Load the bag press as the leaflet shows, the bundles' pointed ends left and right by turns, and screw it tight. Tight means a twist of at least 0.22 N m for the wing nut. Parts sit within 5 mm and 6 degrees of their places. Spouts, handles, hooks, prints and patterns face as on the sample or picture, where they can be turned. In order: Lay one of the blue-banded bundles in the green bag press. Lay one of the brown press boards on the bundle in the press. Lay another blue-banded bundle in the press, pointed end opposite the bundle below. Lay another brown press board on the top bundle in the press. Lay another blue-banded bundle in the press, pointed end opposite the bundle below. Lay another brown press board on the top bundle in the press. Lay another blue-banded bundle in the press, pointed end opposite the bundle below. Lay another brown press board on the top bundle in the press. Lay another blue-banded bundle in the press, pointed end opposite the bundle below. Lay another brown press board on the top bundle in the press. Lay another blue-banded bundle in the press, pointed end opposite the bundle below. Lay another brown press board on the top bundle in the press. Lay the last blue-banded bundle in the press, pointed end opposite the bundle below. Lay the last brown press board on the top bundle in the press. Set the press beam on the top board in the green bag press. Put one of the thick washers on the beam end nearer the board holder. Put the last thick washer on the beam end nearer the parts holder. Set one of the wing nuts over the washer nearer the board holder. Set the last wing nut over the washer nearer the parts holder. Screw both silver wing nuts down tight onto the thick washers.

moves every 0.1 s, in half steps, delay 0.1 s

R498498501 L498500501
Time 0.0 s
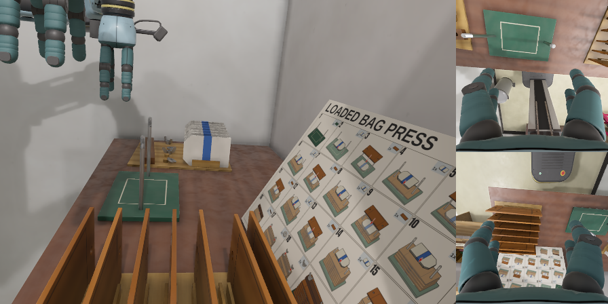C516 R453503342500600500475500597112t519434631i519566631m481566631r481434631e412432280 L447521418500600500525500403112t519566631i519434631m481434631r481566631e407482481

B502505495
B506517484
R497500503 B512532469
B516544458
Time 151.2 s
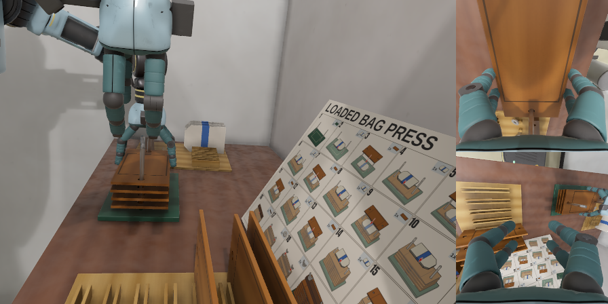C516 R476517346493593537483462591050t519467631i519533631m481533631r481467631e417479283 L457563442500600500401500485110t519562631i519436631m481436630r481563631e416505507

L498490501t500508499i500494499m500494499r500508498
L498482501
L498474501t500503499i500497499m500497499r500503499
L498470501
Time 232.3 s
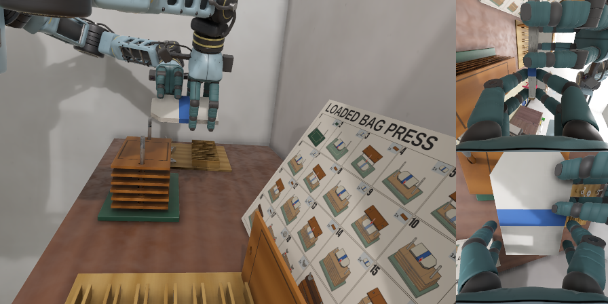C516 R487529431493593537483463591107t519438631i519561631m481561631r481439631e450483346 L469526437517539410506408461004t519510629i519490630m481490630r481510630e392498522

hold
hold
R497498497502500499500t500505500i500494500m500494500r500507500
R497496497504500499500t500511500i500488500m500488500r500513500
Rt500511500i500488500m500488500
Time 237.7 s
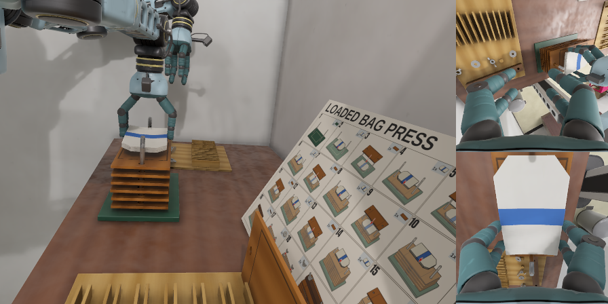C516 R457547441500600500401500484088t519448631i519552631m481552631r481447631e446484365 L463517497499593463498462407049t519533631i519467631m481467631r481533631e390485525

R497530490
R496530493
R496522495
R497512499
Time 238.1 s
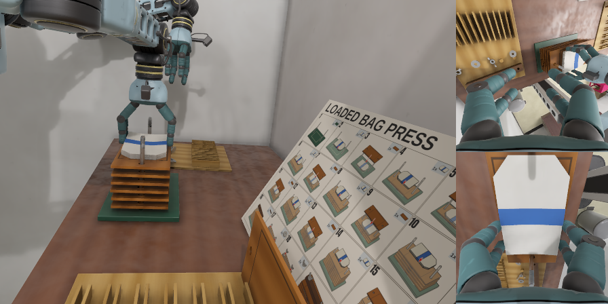C516 R457551440500600500401500484088t519448631i519552631m481552631r481447631e446486364 L463517497499593463498463407049t519533631i519467631m481467631r481533631e390485525

hold
hold
hold
hold
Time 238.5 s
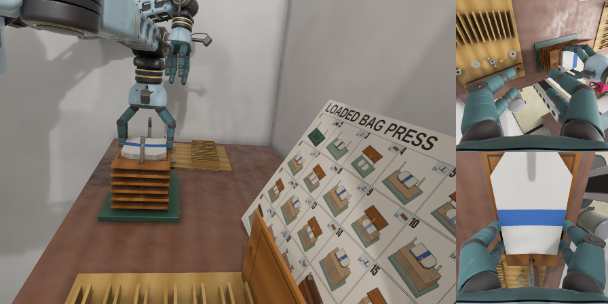C516 R457552440500600500401500484088t519447631i519552631m481552631r481447631e446487365 L463517497499593463498463407049t519533631i519467631m481467631r481533631e390485525

hold
hold
R499502496
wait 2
R499500498t500502501i500496501m500496501r500505501
R499498498t500501500i500499500m500499500r500501500
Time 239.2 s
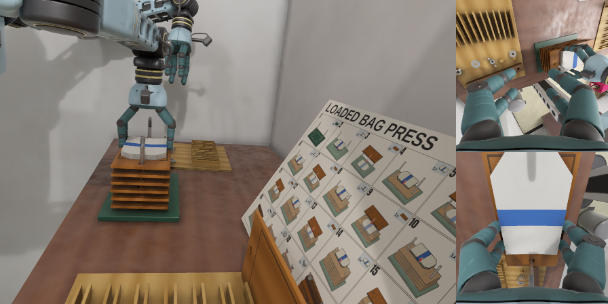C516 R457552440500600500401500484089t519447631i519552631m481552631r481447631e446487364 L463517497499593463498462407049t519533631i519467631m481467631r481533631e390485525

Rt500498500i500502500m500502500r500498500
Rt500496500i500504500m500504500r500496500
R497490497t500495500i500504500m500505500r500495500
R497482497
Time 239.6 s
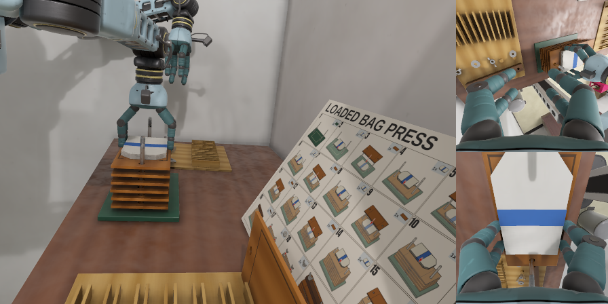C516 R457552440500600500401500484094t519445631i519555631m481555631r481445631e446487365 L463517497499593463498462407049t519533631i519467631m481467631r481533631e390485525

R497474497i500503500
R497470499
R497474499m500501500
hold
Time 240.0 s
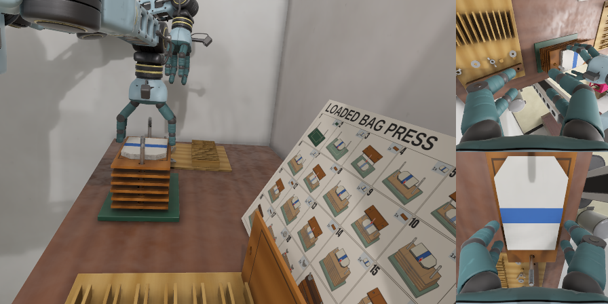C516 R457548440500600500401500484100t519442631i519558631m481558631r481442631e446485364 L463517497499593463498462407049t519533631i519467631m481467631r481533631e390485525

R497494497500498500500
hold
hold
hold
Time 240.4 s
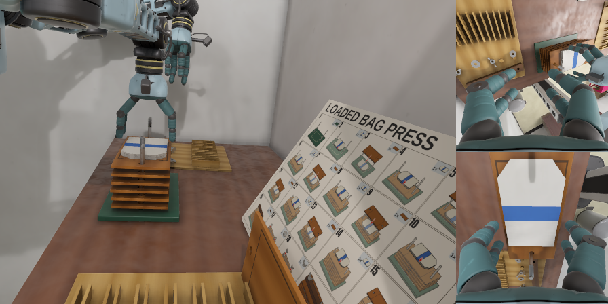C516 R457547440500600500401500483101t519442631i519559631m481558631r481441631e446485364 L463517497499593463498463407049t519533631i519467631m481467631r481533631e390485525

R499478498t500511500i500488500m500488500r500512500 Lt500512500i500488500m500488500r500512500
R501456496 Lt500524500i500476500m500476500r500524500
R506430486t500511500i500488500m500489500r500512500 Lt500533499i500466499m500466499r500534499
R514420471t500511500i500488500m500489500r500512500e507460477 Lt500529496i500469496m500469496r500531496
